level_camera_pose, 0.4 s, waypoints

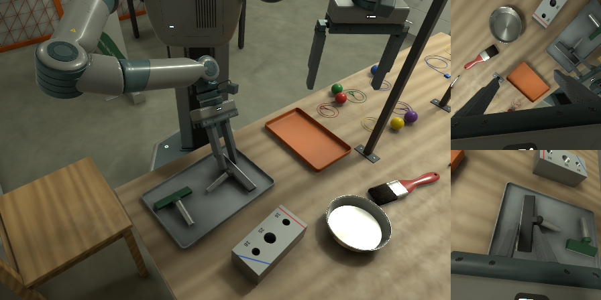R 14 690 602, 27 77 -58, -73 -23 -65, 34. L 252 399 574, 0 100 0, -100 0 0, 128. Camera 721, 1 73 69, 100 -1 0
R503673401527577442427477435034 L563600394500600500400500500128

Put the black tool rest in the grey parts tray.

R503671401527577442427477435049
